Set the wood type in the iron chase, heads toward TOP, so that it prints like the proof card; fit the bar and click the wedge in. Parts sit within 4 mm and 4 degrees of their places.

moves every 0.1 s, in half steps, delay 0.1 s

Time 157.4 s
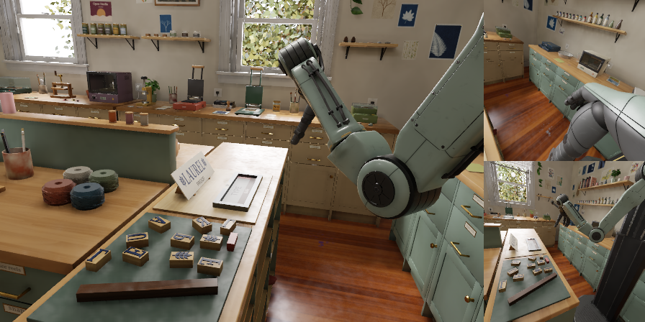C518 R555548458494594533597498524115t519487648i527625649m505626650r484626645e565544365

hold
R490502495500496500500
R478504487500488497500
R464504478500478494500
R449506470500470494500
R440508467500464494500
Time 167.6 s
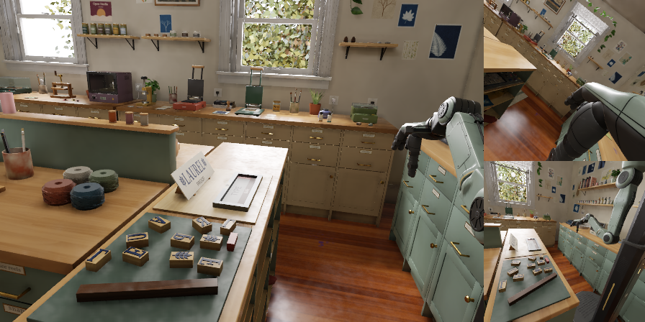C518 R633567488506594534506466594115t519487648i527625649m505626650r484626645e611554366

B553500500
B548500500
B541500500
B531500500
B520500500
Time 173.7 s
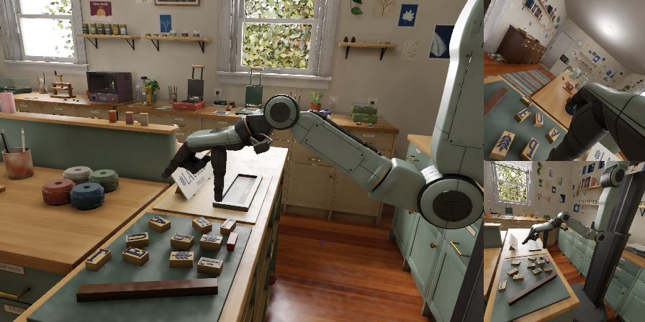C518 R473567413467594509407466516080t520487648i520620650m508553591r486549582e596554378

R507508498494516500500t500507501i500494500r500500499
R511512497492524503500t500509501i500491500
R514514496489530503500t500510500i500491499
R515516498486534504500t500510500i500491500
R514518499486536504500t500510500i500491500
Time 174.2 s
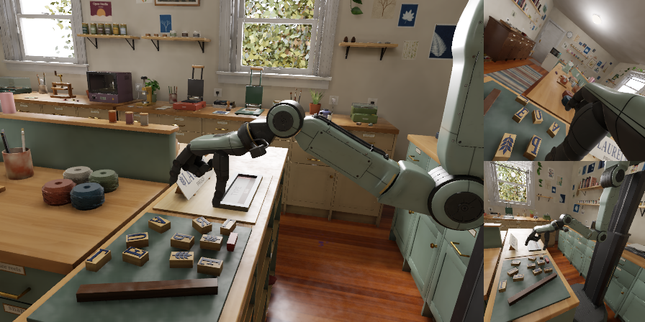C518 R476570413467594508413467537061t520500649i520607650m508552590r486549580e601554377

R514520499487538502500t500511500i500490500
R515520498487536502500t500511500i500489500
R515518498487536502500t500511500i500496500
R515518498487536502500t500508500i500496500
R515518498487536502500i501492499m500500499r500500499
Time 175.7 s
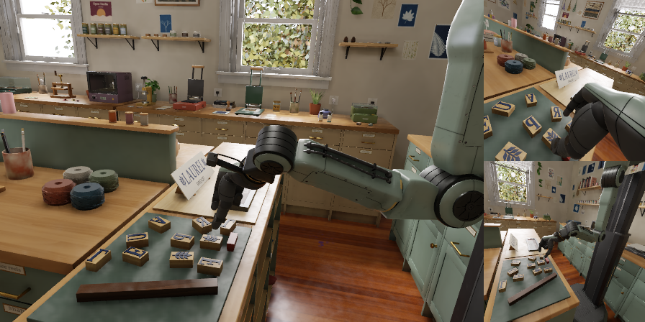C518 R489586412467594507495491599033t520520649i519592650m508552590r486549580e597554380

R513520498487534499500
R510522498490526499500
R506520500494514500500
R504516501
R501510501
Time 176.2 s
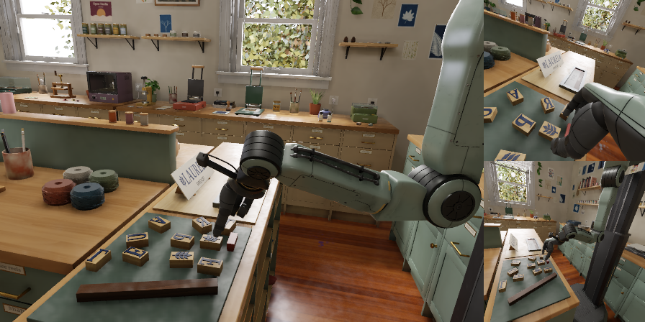C518 R492591411467594506518500598033t520520649i519592650m508552590r486549580e594554379

hold
hold
hold
hold
hold
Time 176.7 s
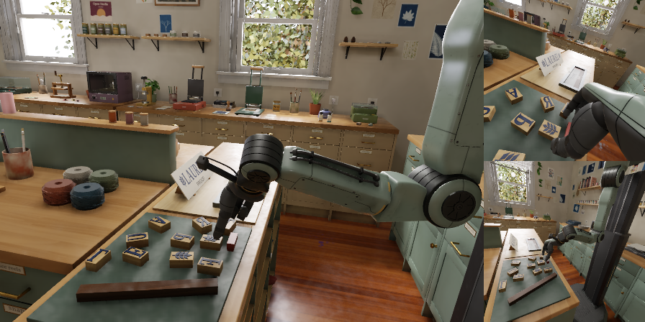C518 R492592411467594506517500598033t520520649i519592650m508552590r486549580e594554379

R486516504500502500500t500503500i500498500
R472534504t500505500i500496500
R472540504i500495500
R480538504t500504500i500496500
R490530502t500504500i500496500
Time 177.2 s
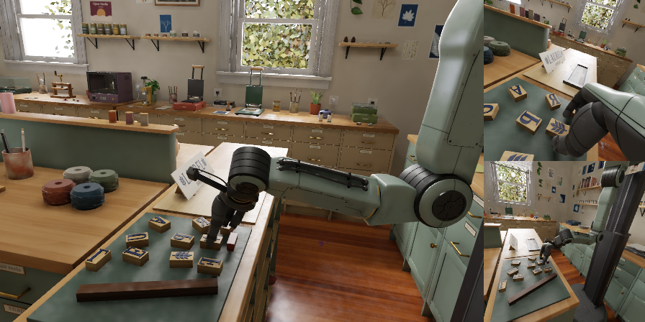C518 R486600412468594506518500598026t520525649i520588650m508552590r486549580e589554379

R497520500500500500500t500504500i500496500
R500510500t499504500i500496500
R500504500t499504500i500496500
Rt500505500i500496500
Rt500505500i500496500
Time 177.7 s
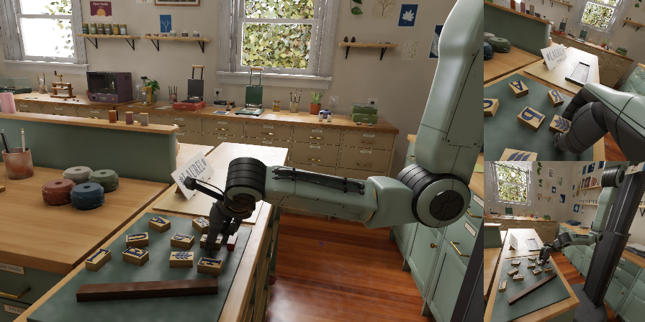C518 R486603412468594506518500598017t519531649i520583650m508552590r486549580e589554379

Rt500505500i500496500
R500498500t500505500i500495500
R499488499500494500500t500502499i500498499
R499480499501486499500t501507498i501492498m500500497r500500498
R499484499500472497500t501513496i502487496m500499496r500500496
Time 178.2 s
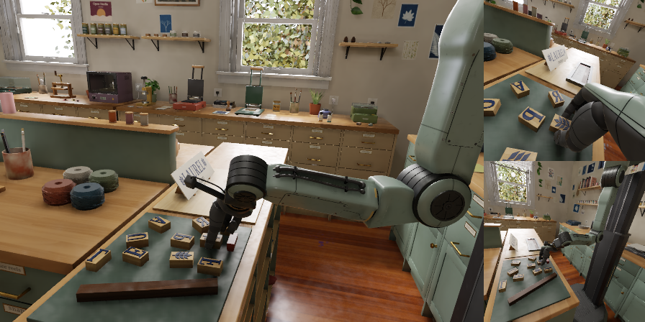C518 R486601412468595505513499599013t519534649i520580650m508552589r486549579e590554379

R497494497500460497500t501515496i502486497m500500496
R494498497500454497500t501515496m500500496r500500497
R494498497500450500500i502486496m500500496r500500497
R494498497499450501500m500500496r500500497
R496500496499450501500i502486496m500500496r500501497
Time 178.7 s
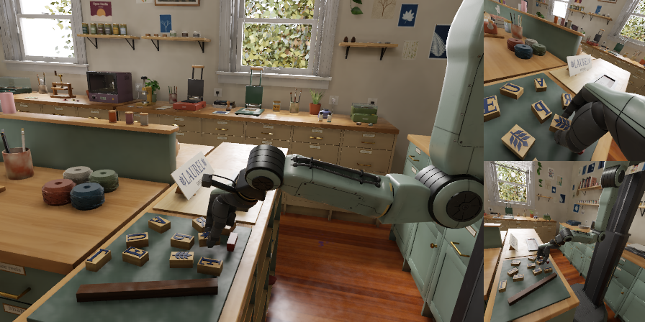C518 R484600411471595491470500595011t519535648i520579650m508552582r486549573e599554379

R496500496499454504500m500500496r500501497
R497504497499460504500
R497512497499474504500m500501497r500501497
R499520499
R500514500
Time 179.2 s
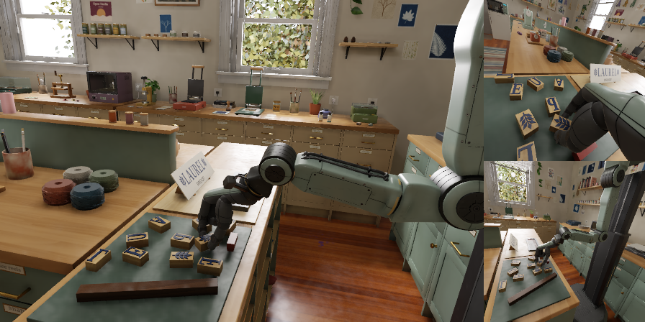C518 R484602409473595482443500582012t519535648i520579650m508553577r486550569e603554377

R501504501500500500500t502515496m500501499r500501498
hold
R500500500
Rt501511497i501490497
Rt500504499i500497499
R500502500t500499500i500501500
hold
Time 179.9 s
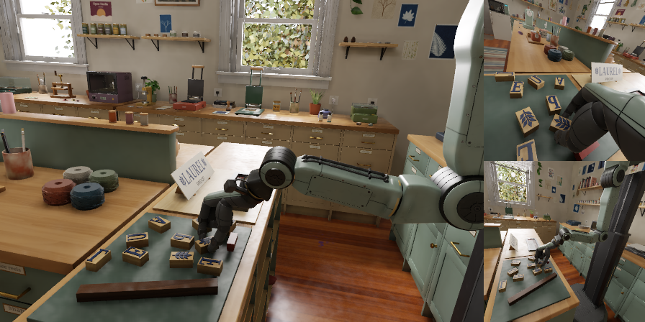C518 R484603410473595482443500582013t519535648i520580650m508554576r486551567e603554377

Rt500499500
Rt500499500i500501500
Rt500497500i500503500
R499498501t500491500i499507500m500499504r500499504
R499490501t500489500i499510500m500498508r500497507
R499472501t500488500i499511500m500498509r500498509
R500458500501496501500t500489500i500511500m500500507r500499507
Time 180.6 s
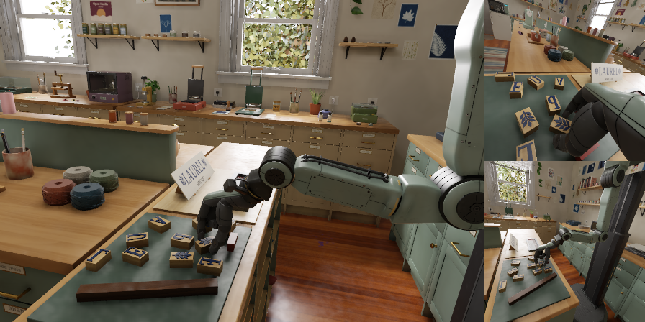C518 R484601410473595482443500582028t519524649i519590650m508552582r486549572e603554377

R500460500510480504500t500489500i500511500m500501505r500500505
R501470499519464506500t500492500
R503482497522456509500i500503500m500500502r500500502
R503494497525454509500
R503500500523456507500
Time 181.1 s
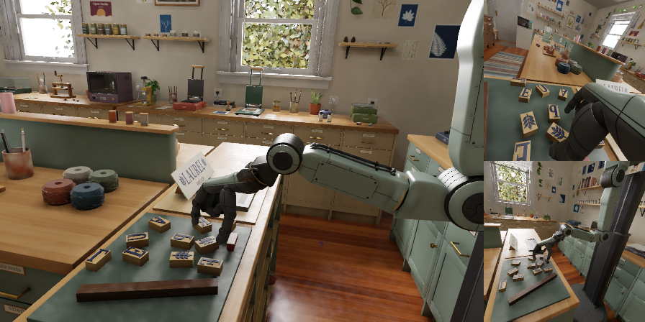C518 R484593410473595487423486563048t519511649i519602650m508553589r486549579e607553375

R501500499522458506500
R501500499522458506500
R504500498523456504500
R504500498523456502500
R501500499523456502500
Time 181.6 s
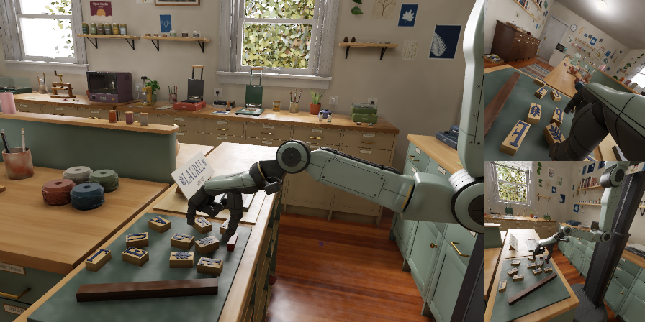C518 R484593410471596497406473522048t519510649i519602650m508552589r486549580e607553373

R501500499523454502500
R501500499524452500500
R501498499525452499500
R503498497525454499500
R503500500524454497500
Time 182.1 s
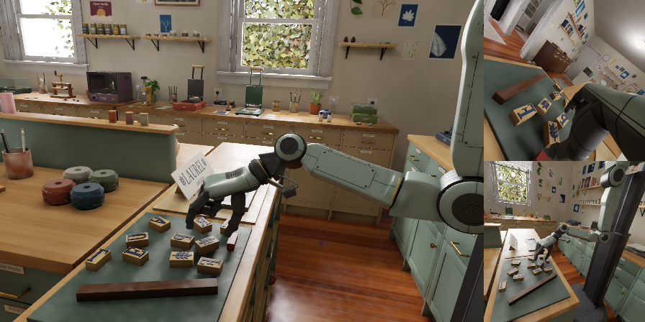C518 R485593409470595506407473474048t519510649i519602650m508552589r486549580e601554374

R503500500522456496500
R501500499520466496500
R501500499511478497500
R500502500505488497500
R500504500
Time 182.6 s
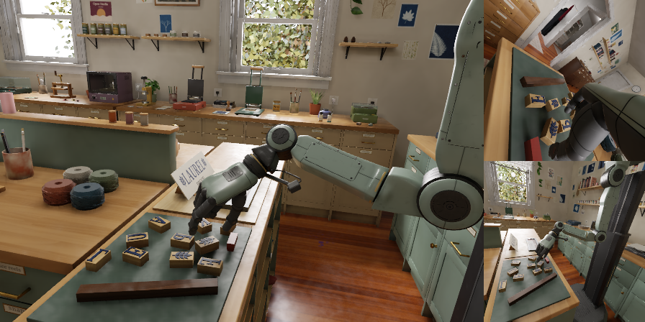C518 R485593409469594513420482443048t519510649i519602650m508552589r486549580e596554378

hold
R500502500
hold
hold
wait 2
R496514499t500504500i500496500
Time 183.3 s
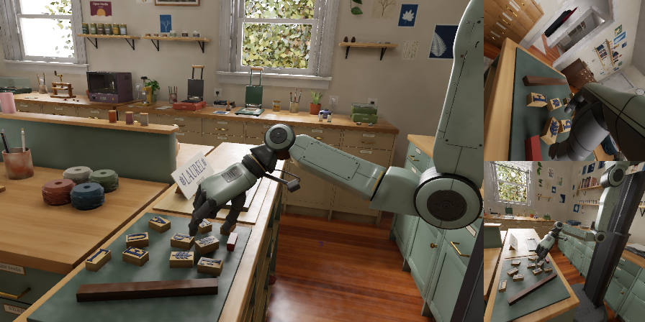C518 R485594409470594513420483442048t519510649i519602650m508552589r486549580e596554378

R492528500501498501500t500506500i500495500
R492534500i500495500
R494532500t500505500i500495500
R497524500t500504500i500495500
R500516500t500504500i500495500
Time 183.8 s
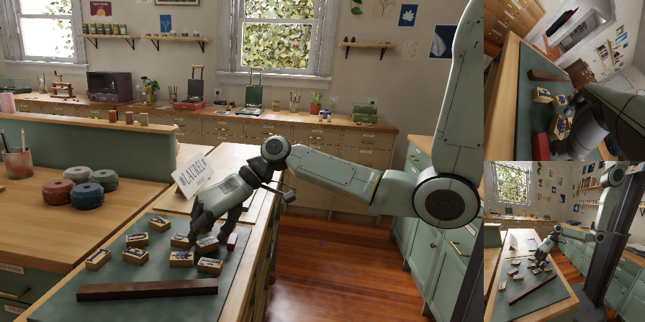C518 R483601409469594513421483441036t519518649i519594650m508552589r486549580e595554378

R500508500t500504500i500495500
R500506500i500495500
Rt501504500i500495500
Rt501504500i500495500
R499506499t501500500i500499500
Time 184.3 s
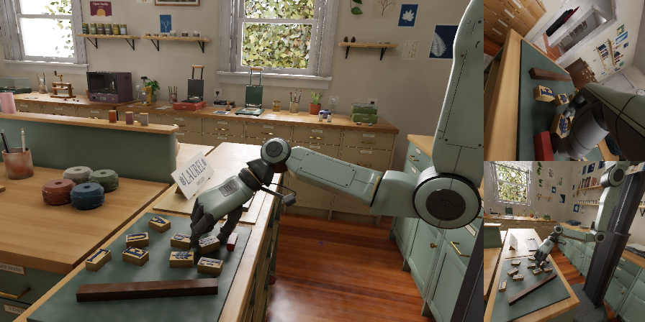C518 R484602410470594514421483441030t518521649i519588650m508552589r486549580e595554378

R499502499t502505499i501495499m500500499r500500499
R500482500t502512498i501489498m500500496r500500496
R499458507497502500500t503516498i502485497
R505452537497514500500t501515498m500500496r500500496
R514458569496526502500t501516498i502485497m500500496r500500497
R518468588496534502500m500500496r500500497
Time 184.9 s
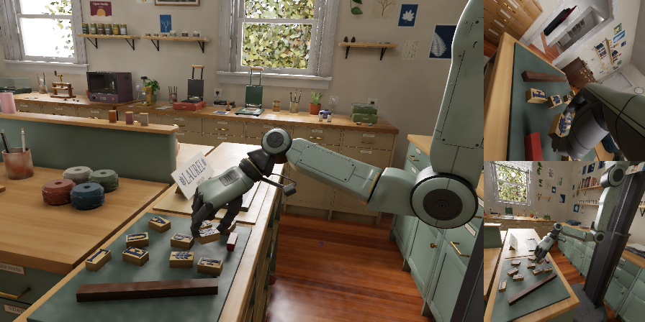C518 R484594415470594515417482447028t519523648i520587650m508552584r486549575e594554379

R518476594497536503500m500500496r500501497
R515482594497538503500
R515484594499538501500m500500496r500501497
R517486593499538501500
R517490593500538500500t500515497m500501497r500501497
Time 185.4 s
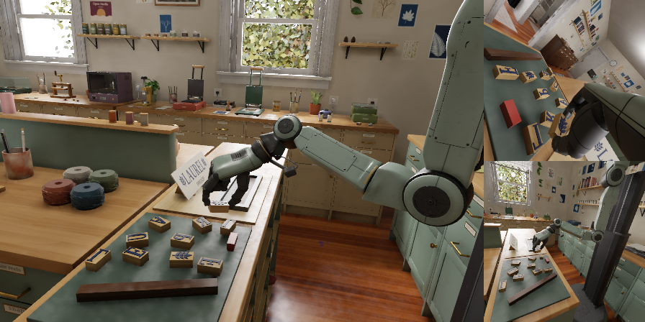C518 R489588441474594521405478479028t519523649i520587650m508553578r486550570e592554381

R515496594501538499500
R514504590504538496500
R513514584505536494500
R510520573507532493500
R506524548505522494500
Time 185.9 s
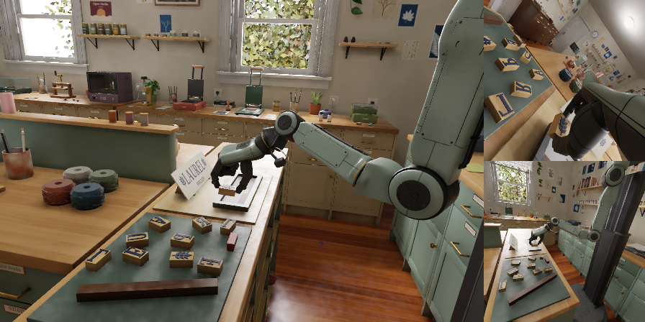C518 R494589465485595529403481512028t519523648i520587650m508554576r486551568e587554386

R503524521
R500518506
R500508500503502500500
hold
hold
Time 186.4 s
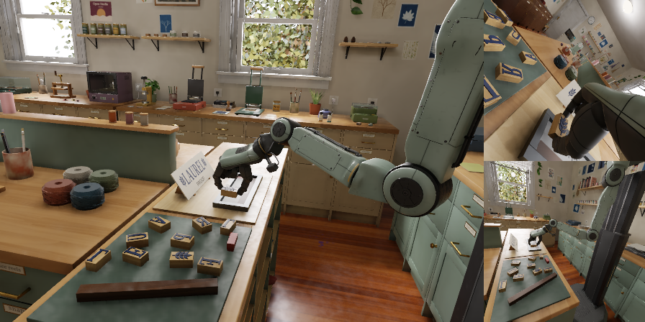C518 R495594470489594532403482519028t519523648i520587650m508554576r486551568e587554386

hold
R500502500
hold
hold
hold
R500506503501500496500
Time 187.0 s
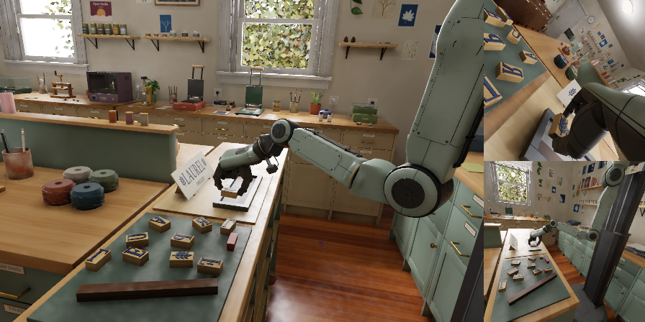C518 R495594470489594532403482519028t519523648i520587650m508554576r486551568e587554386

R497512506501502493500
R499518504500502494500
R499524501
R499522499
R497516497
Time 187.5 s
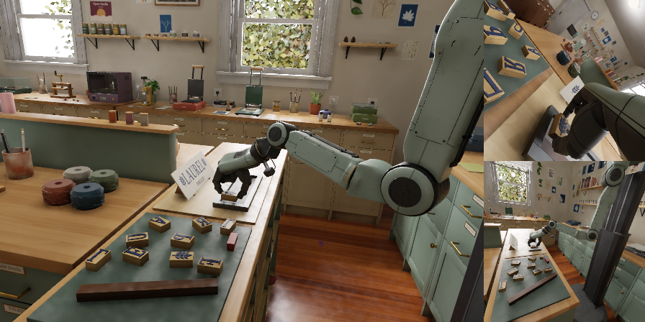C518 R494599471493595532403486520028t519523648i520587650m508554576r486551568e586554387

R498512496
R497508497
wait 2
Rt501511498i502488498r500501499
R500504500t500504500i500496500r500501500
Rt500499500i500501500r500499500
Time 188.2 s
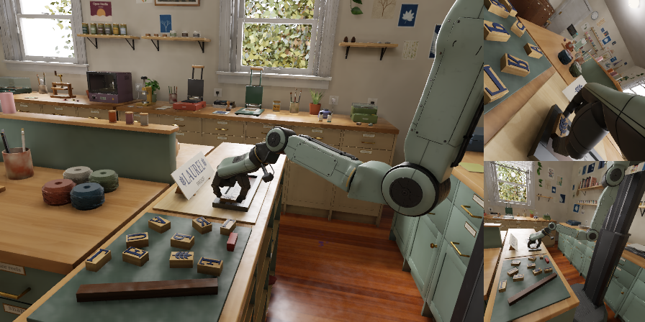C518 R494601471493594532403486520029t518522648i519587650m508554576r486552567e586554387

Rr500499501
Rt500499500i500501500
hold
R499500499t500497500i500503500
R497494500t501493500i501508500m500499504r500499503
R499476499501498499500t501491500i501513500m500498508r500499506
R500458494501494499500t501492500i500511500m500498509r500498507
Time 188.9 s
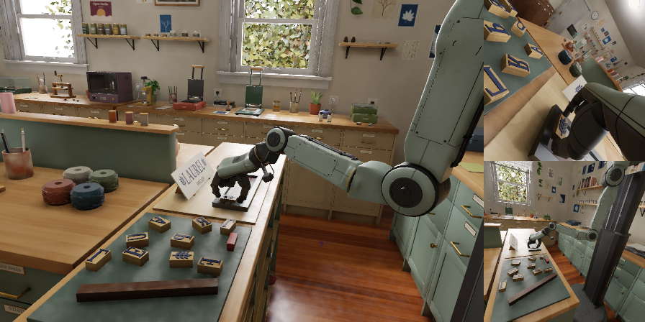C518 R494600470493594532403486520038t519516649i520594650m508553578r486550570e586554387

R502460483499482499500i500505500m500500508r500499507
R504472474496470499500m500501505
R505482470497464500500m500501503r500500503
R504488469499464499500
R504490466499464499500m500500501
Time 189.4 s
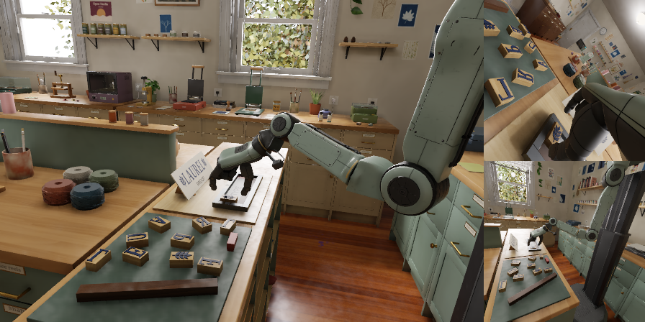C518 R494591464486595529401487497048t519510649i520602650m508552589r486548579e586554388

R502488464499462499500
R504490466500462500500
R505492467500464500500
R505494467499464499500
R502496467499462499500
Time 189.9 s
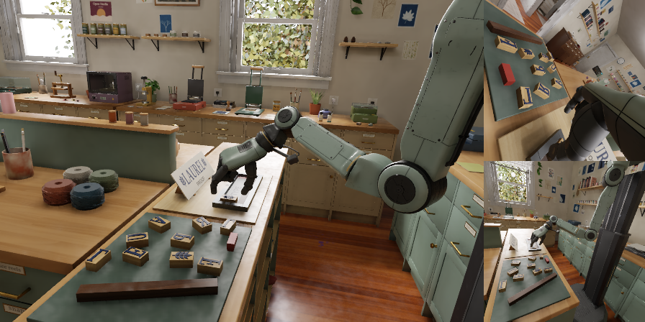C518 R495589454478595524408488463048t519510649i520602650m508552589r486548579e585553390

R502498467500462497500
R504500466501464499500
R502500464501464499500
R502502464501464499500
R502504467501464499500
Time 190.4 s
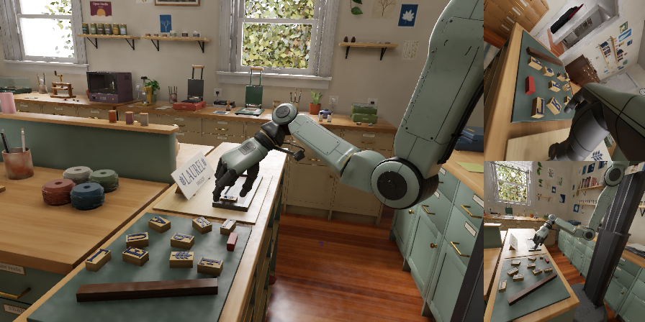C518 R495588445472595516426490433048t519510649i520602650m508552589r486548579e582553393

R504506469501464496500
R502504467503464497500
R501506466501464499500
R502506467500464500500
R503508473501468501500
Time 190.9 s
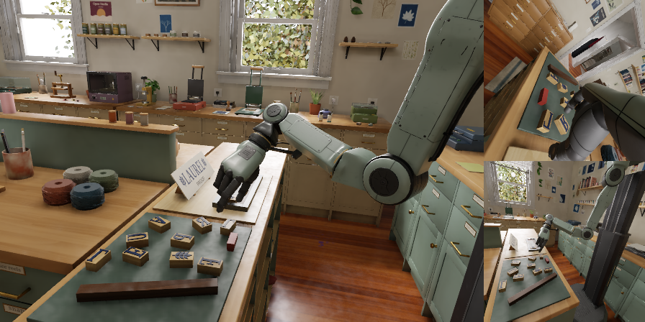C518 R496590435469595508453492412048t519510649i520602650m508552589r486548579e579552396

R502514480503478500500
R501516490501490499500
R500512497
R500508500
hold
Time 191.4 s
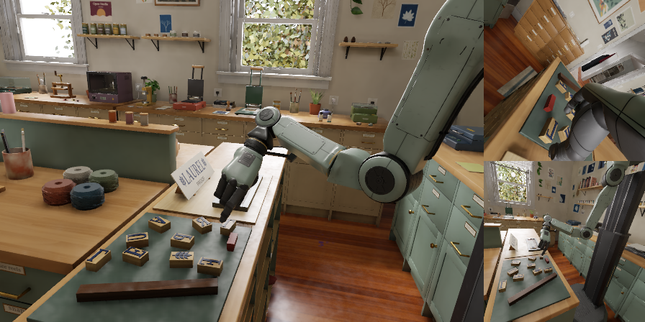C518 R496593431468595505466494406048t519510649i520602650m508552589r486548579e578552396

hold
hold
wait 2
R499514499t500504500i499496500
R496528499499500501500t500506500i499494500
R496532499i500495500
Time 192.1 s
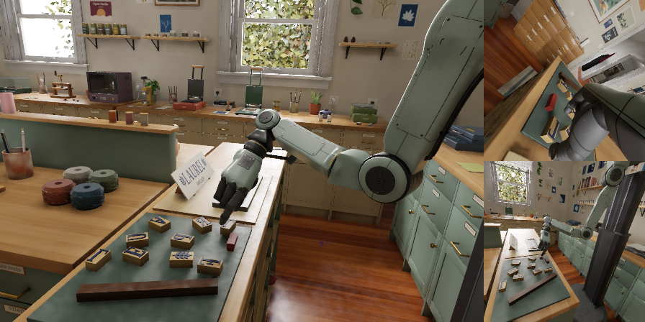C518 R496596431468595505466493406043t519513649i519599650m508552589r486548579e578552396

R496530499t500505500i500495500
R499524499t500504500i500495500
R501516499t500504500i500495500
R500508500t500504500i500495500
R500504500t500504500i500495500
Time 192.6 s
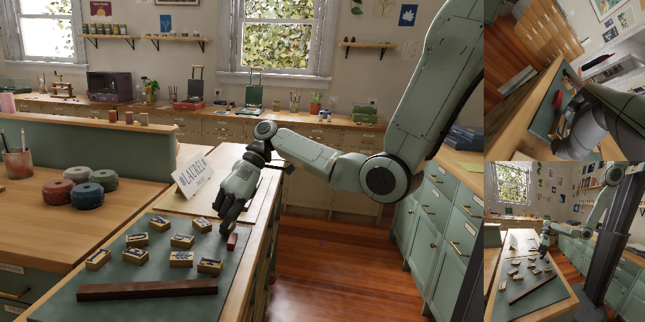C518 R495602431467594505466493406033t519520649i519591650m508552589r486548579e578552396

Rt500504500i500495500
Rt500504500i500495500
Rt501502500i501497500
R500496500t501507499i501492499m500500498r500500498
R500476500t501513498i502486497m500500496r500500496
R500456503500504500500t501514498i502485497
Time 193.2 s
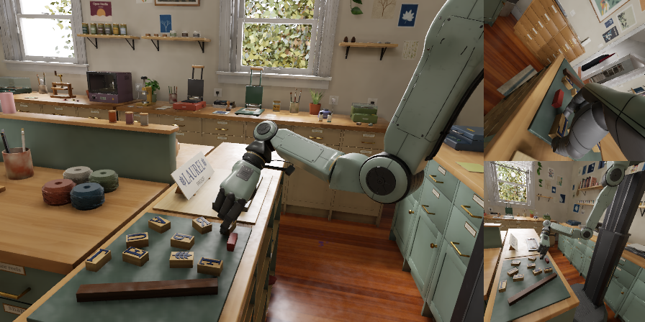C518 R495601431468594505466493406028t520522649i520587650m508552588r486548578e578552396

R500454518500516500500t501516497i502484497m500500496r500500497
R500460533499528499500m500500496r500500497
R501472538497536500500m500500496r500501497
R501482541497538500500m500500496r500501497
R501486541497538500500m500500496r500501497
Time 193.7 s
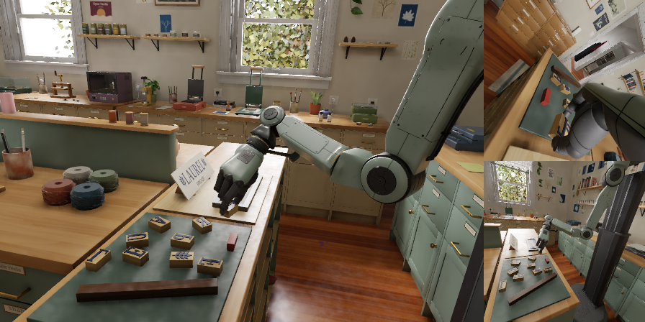C518 R496591438470595510446492416027t520523648i520587650m508552581r486549572e580552396

R499486540500536500500
R499488540500536500500m500501497r500501497
R499490540500538500500
R499494540500538500500
R499496540500536500500m500501499r500501499
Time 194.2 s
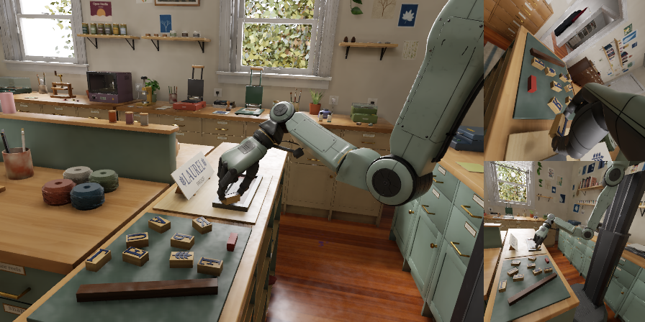C518 R496588450475595519420491441028t520523648i520587650m508553576r486551568e582553394

R499498540500536500500
R501500541500538500500
R499500540501538499500
R499502540501538499500
R499504540501536499500
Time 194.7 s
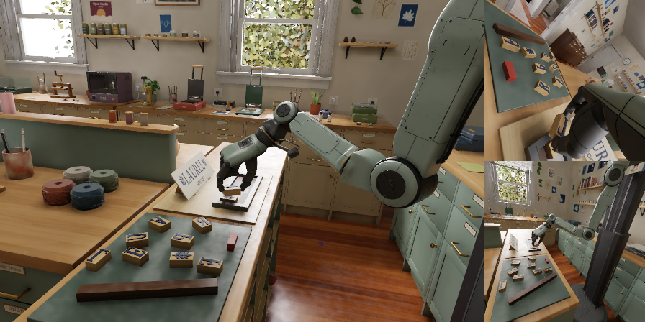C518 R496588462484595525404491473028t520523648i520587650m508554576r486551568e583553393

R498504538501536499500
R497504540504538498500
R497506540504538498500
R498508538506534500500
R499508534506530500500
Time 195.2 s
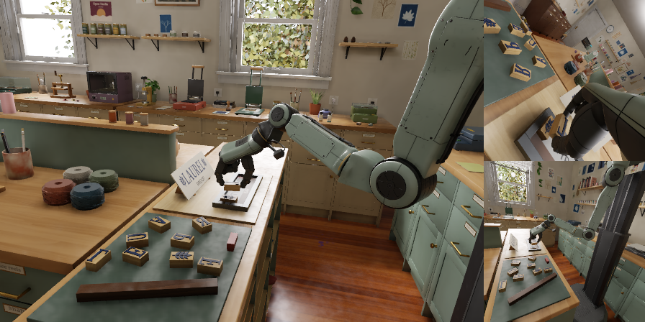C518 R496589473496595530401493508028t520523648i520587650m508554576r486551568e582553393

R500514521504522498500
R499518510503510500500
R500516503
R500508500
R500502500
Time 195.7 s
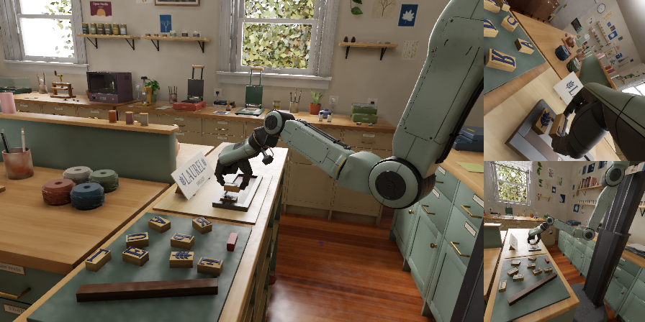C518 R496593477500594533402493521028t520523648i520587650m508554576r486551568e582553392

hold
hold
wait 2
R500514500501502499500
R499526501504504498500
R497530500
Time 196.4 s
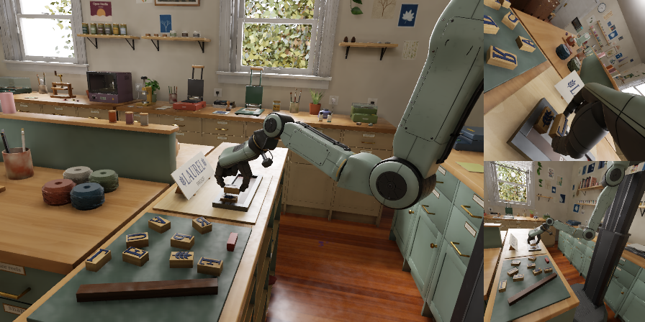C518 R496596478501594534403493522028t520523648i520587650m508554576r486551568e582553392

R497526497
R497518497
R497510497
hold
hold
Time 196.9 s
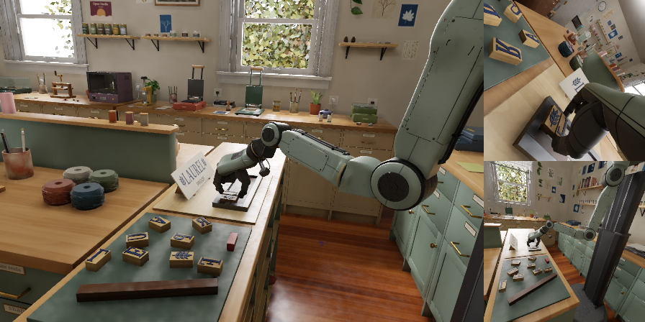C518 R495600477501594535403493522028t520523648i519587650m508554576r486551568e582553391

hold
R500504500t500508499i501492499
Rt501500500i500500501
Rt500499500i500501500
R500506500
Ri500501500
R499504499t500499500i500502500
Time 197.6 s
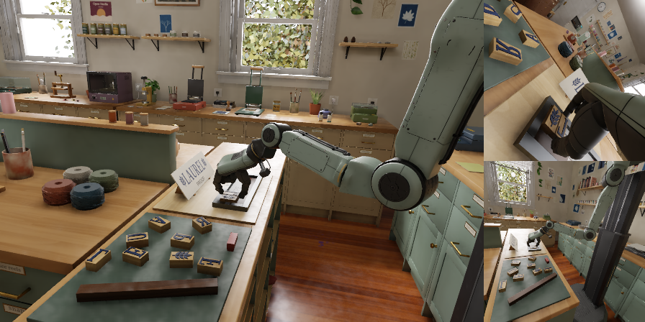C518 R495600477500594535403492522031t520521649i519588650m508554576r486551568e583553391

R499502499
R497496500i500502500
R496476499499498499500i500502500
R492456491499494501500m500500501r500499501
R483458468496482504500t500501500m500499505r500498504
